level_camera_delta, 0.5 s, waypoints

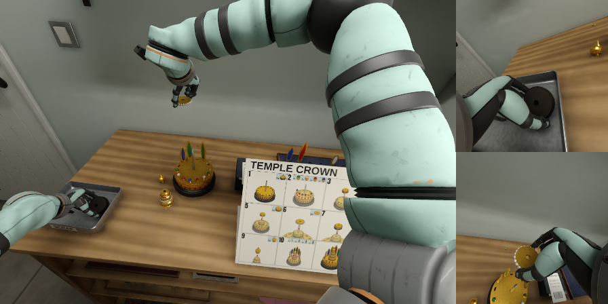R -114 251 531, -31 93 21, 57 0 82, 31, tips 13 9 105, 13 67 105, 5 37 55. L -398 567 380, 34 93 16, 42 0 -91, 33, tips 13 -7 105, 14 -66 105, 5 -38 52. Base. Head -35 35. Camera 592, 4 64 77, 100 -6 0

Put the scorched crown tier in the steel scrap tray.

R593544500500532499485t500505500i501494499m500500500 L501489500500500500503t500503500i500498500m500501501 B500500500
